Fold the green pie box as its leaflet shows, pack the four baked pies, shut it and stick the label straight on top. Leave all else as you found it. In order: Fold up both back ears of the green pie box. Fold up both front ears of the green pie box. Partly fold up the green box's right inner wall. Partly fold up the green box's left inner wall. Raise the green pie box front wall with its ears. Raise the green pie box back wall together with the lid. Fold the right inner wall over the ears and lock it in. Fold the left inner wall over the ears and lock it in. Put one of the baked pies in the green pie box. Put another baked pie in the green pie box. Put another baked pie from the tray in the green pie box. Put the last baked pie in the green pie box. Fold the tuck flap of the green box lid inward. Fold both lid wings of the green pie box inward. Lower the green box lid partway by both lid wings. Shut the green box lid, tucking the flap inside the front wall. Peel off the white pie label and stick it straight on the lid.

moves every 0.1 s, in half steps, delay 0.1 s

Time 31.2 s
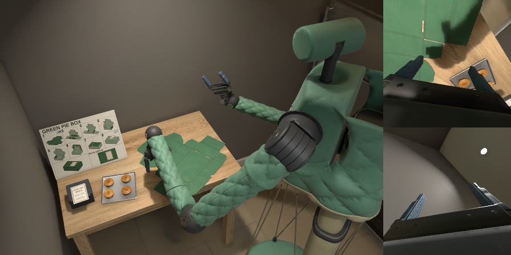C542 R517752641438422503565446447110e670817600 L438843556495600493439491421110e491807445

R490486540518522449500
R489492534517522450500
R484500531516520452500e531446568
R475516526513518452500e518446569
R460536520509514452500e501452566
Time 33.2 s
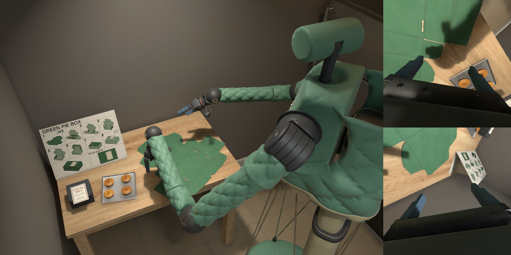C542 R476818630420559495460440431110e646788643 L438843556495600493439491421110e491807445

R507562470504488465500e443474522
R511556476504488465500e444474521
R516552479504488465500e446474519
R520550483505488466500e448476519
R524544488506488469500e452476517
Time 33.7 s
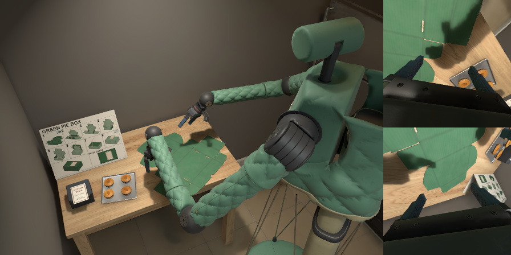C542 R479834625442581490451456425110e636781649 L438844556495600493439491421110e491807445

R528540493507488468500e452476514
R528534496506490469500e453476512
R531530496504490471500e456476512
R530526500504490471500e457476510
R530520503505492474500e457476510
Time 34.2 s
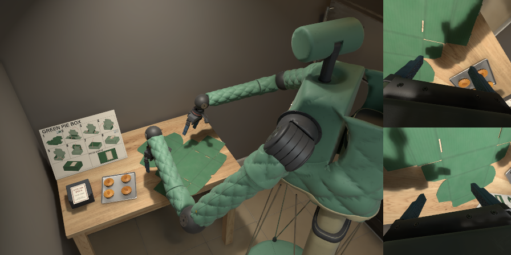C542 R486844624468594490449473418110e627774653 L438843556495600493439491421110e491807445

R526514505505494476500e460478510
R527512508505494476500e461478508
R524506508506496479500e462478507
R522502507504498481500e465478506
R521500508505500484500e468480506
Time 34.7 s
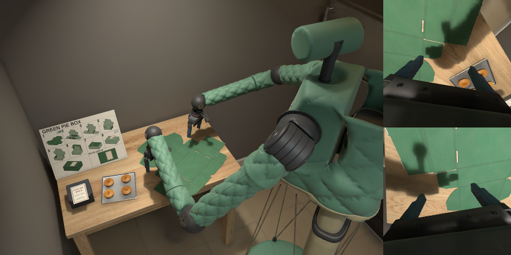C542 R493848626487599492449487415110e621767657 L438844556495600493439491421110e491807445

R516496509506500485500e468480506
R514494508507502488500e469482504
R510494507506502489500e470484503
R508492509506504492500e472482504
R508492509506504492500e473484502
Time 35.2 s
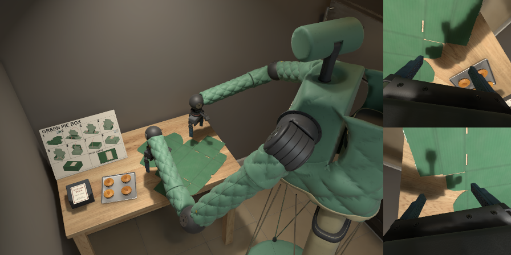C542 R496848629498600498447497416110e617761660 L438844556495600493439491421110e491807445

R507488508508504493500e476486502
R506490505506506495500e476486502
R504488505505506496500e479488502
R504490505505504496500e480490500
R504490505505504496500e478492499
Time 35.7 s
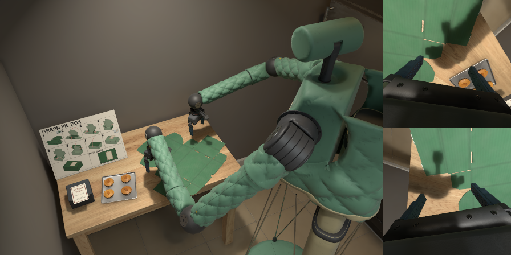C542 R497846632502600503443504418110e614756661 L438843556495600493439491421110e491807445

R504490505504504498500e480492500
R502492504504504498500e481494498
R502492504504504498500e480496497
R502492501e482496497
R502494501501502498500e485498496
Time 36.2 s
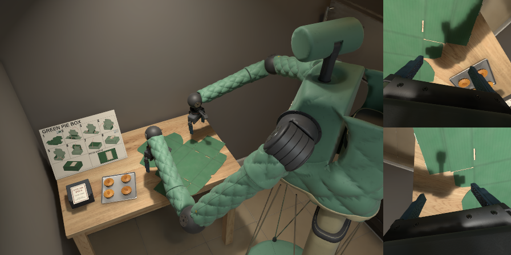C542 R497844633505600506440507420110e613753662 L438844556495600493439491421110e491807445

R501494498501502498500e484500495
R501494498
hold
hold
R501496498502500501500
hold
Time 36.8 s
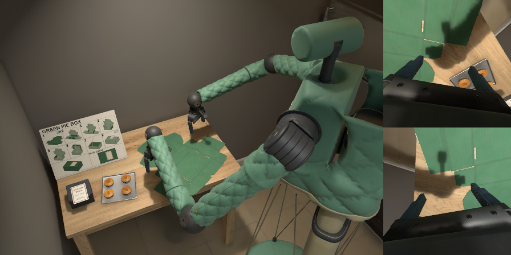C542 R497844634505600506440508421110e612753663 L438844556495600493439491421110e491807444

R500506497500500500460 L500506497500500500460
R498532496501500498460 L499532494500500500460
R496554495503500500460 L498556493500498500460
R496556495502500501460 L496558492500498500460
R496548495500498500460 L496550492502500501460
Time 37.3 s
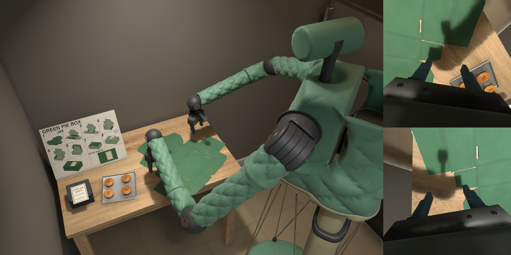C542 R497852633505600507440509421056e610757660 L438852556495600493440491421051e494808444

R497538498500498500460e476518485 L498540493500500503460
R498530496502500501474 L499532494
R500514497502500501500 L500514497
hold
hold
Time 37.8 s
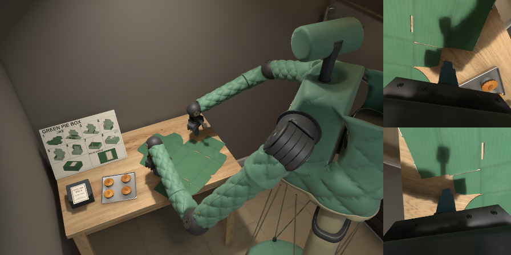C542 R496861633505600508440509420000e608760658 L437860555494600493440491421000e495810444

hold
hold
R500496497
R501494496
R501492496
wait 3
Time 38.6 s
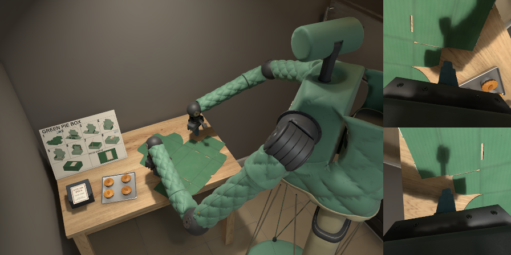C542 R496860633505600508440509420000e608760658 L437860555494600493440491421000e495810444

R500518497 L500518497501500498500
R500538497 L501536498
R500544497498500499500 L501544498
R498534499 L500534500
R500522497 L503524500
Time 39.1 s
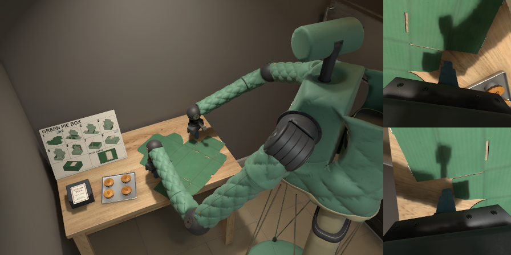C542 R496868633506600507440509420000e607764656 L437868555495600493440491420000e497811445

R500508493 L504508501
R497504490 L508504506
R492504484 L513504510
R492504484 L512504511
L506504505
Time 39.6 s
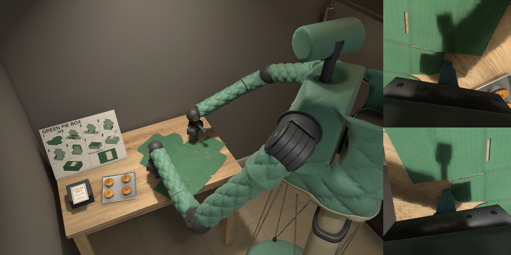C542 R495869632506600507440509421000e606765655 L438869556494600493440491421000e497811446

L503504502501498498500
R497504490499500502500
hold
hold
R494492488 L501502498
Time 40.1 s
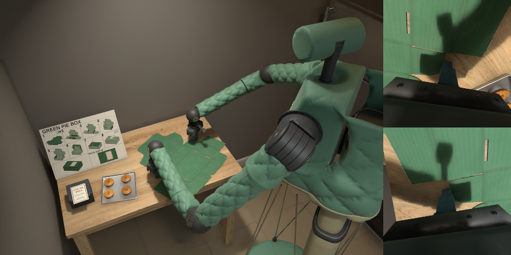C542 R495869632506600508440510421000e605765655 L438869557495600493441491420000e497811447

R491480486e486494499 L500500497
R489464484491500508500 Le491494508
R489452482482500514500
R486450472473500520500
R481454466469500522500
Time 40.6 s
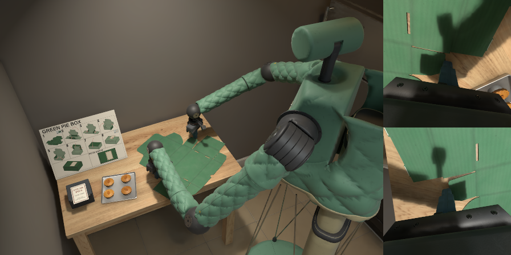C542 R493861630498600497440497420000e610762658 L438869556495600493441491420000e496811446

R470468453466500525500
R462484441466500525500
R456502432466500525500
R457510438472500521500e488538473
R464526445482500514500e474536471
